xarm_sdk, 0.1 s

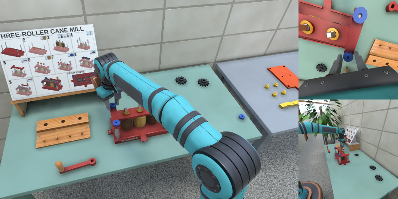R 730 -34 137, 0 0 -100, -4 100 0, 37. Camera 127 289 869, 51 -47 -72, -65 -76 4
arm.set_servo_cartesian([730.1, -33.9, 136.5, -179.8, -0.1, -177.6])
arm.set_gripper_position(289)

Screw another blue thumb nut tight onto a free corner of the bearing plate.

arm.set_servo_cartesian([729.9, -34.1, 136.5, -179.8, -0.2, -168.1])
arm.set_gripper_position(173)
